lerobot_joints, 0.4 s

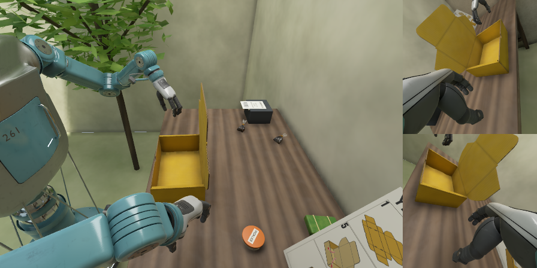R joints 77 42 -63 73 88 -61 -29, 630 -231 102, 2 1 -100, 62 79 2, 78, tips 15 1 124, 21 93 126, 4 93 125. L joints 38 40 -11 113 54 -88 -13, 525 275 122, 8 8 -99, -77 64 -1, 50, tips 15 -14 124, 21 -79 125, 4 -80 125. Torso joints 244. Base. Camera 662 -465 562, 0 80 -60, 100 1 1
{"right_j1.pos": 77.5, "right_j2.pos": 41.7, "right_j3.pos": -63.0, "right_j4.pos": 72.9, "right_j5.pos": 87.5, "right_j6.pos": -61.1, "right_j7.pos": -29.4, "right_grip.pos": 81, "right_thumb_x.pos": 14.9, "right_thumb_y.pos": 0.6, "right_thumb_z.pos": 124.4, "right_index_x.pos": 21.2, "right_index_y.pos": 93.2, "right_index_z.pos": 125.6, "right_middle_x.pos": 4.0, "right_middle_y.pos": 93.2, "right_middle_z.pos": 125.3, "left_j1.pos": 38.3, "left_j2.pos": 39.9, "left_j3.pos": -11.2, "left_j4.pos": 112.9, "left_j5.pos": 54.3, "left_j6.pos": -87.7, "left_j7.pos": -12.8, "left_grip.pos": 52, "left_thumb_x.pos": 14.8, "left_thumb_y.pos": -14.2, "left_thumb_z.pos": 124.0, "left_index_x.pos": 21.1, "left_index_y.pos": -79.0, "left_index_z.pos": 125.2, "left_middle_x.pos": 4.0, "left_middle_y.pos": -79.6, "left_middle_z.pos": 124.9, "t1.pos": 244.1, "forward.pos": 0.0, "left.pos": 0.0, "turn_left.pos": 0.0}

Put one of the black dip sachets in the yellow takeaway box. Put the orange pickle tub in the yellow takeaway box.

{"right_j1.pos": 77.9, "right_j2.pos": 36.4, "right_j3.pos": -64.1, "right_j4.pos": 64.2, "right_j5.pos": 84.6, "right_j6.pos": -58.7, "right_j7.pos": -26.7, "right_grip.pos": 82, "right_thumb_x.pos": 15.0, "right_thumb_y.pos": 0.0, "right_thumb_z.pos": 124.4, "right_index_x.pos": 21.2, "right_index_y.pos": 93.6, "right_index_z.pos": 125.5, "right_middle_x.pos": 3.8, "right_middle_y.pos": 92.9, "right_middle_z.pos": 125.2, "left_j1.pos": 46.4, "left_j2.pos": 37.0, "left_j3.pos": -14.9, "left_j4.pos": 94.9, "left_j5.pos": 52.5, "left_j6.pos": -81.6, "left_j7.pos": -26.9, "left_grip.pos": 53, "left_thumb_x.pos": 14.9, "left_thumb_y.pos": -13.8, "left_thumb_z.pos": 124.0, "left_index_x.pos": 21.0, "left_index_y.pos": -79.3, "left_index_z.pos": 125.2, "left_middle_x.pos": 4.0, "left_middle_y.pos": -79.7, "left_middle_z.pos": 124.9, "t1.pos": 243.9, "forward.pos": -0.2, "left.pos": 0.0, "turn_left.pos": 0.0}
